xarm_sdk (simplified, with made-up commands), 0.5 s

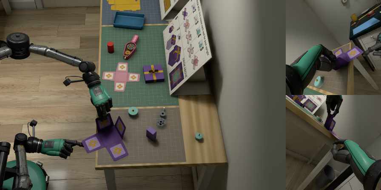R 455 50 739, 58 -5 -81, 81 -8 58, 0, tips 33 78 95, 29 110 121, 5 40 64, -10 38 59, -22 38 55. L 595 140 868, 16 -39 -91, -35 84 -42, 0, tips 15 -41 124, 23 -53 126, 7 -52 125, -10 -43 56, -22 -41 51. Base. Camera 705 -671 2154, 4 58 -81, 100 -6 1
right.set_servo_cartesian([454.5, 50.4, 738.7, 144.3, -0.4, 84.5])
right.set_gripper_position(0)
right.move_thumb(32.8, 78.4, 94.8)
right.move_index(28.8, 110.0, 121.4)
right.move_middle(5.4, 40.4, 64.1)
right.move_ring(-10.0, 38.0, 58.8)
right.move_little(-21.9, 37.6, 54.8)
left.set_servo_cartesian([595.2, 140.4, 867.6, -155.1, 0.1, -157.5])
left.set_gripper_position(0)
left.move_thumb(15.3, -41.0, 124.1)
left.move_index(23.1, -52.6, 125.5)
left.move_middle(7.0, -52.2, 125.2)
left.move_ring(-9.9, -43.1, 55.9)
left.move_little(-21.7, -41.5, 51.1)
base.move(0.0, 0.0, 0.0)

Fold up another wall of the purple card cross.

right.set_servo_cartesian([469.5, 51.7, 781.2, 145.8, -0.6, 88.2])
right.move_thumb(32.9, 78.4, 95.5)
right.move_index(28.8, 109.2, 121.6)
right.move_middle(5.4, 40.4, 63.4)
right.move_little(-21.7, 37.7, 54.7)
left.set_servo_cartesian([595.3, 140.4, 867.6, -155.1, 0.1, -157.5])
left.move_thumb(17.2, -57.7, 117.5)
left.move_index(21.4, -44.5, 122.4)
left.move_middle(5.8, -44.3, 121.2)
left.move_ring(-10.3, -42.8, 55.8)
left.move_little(-21.1, -40.8, 51.5)
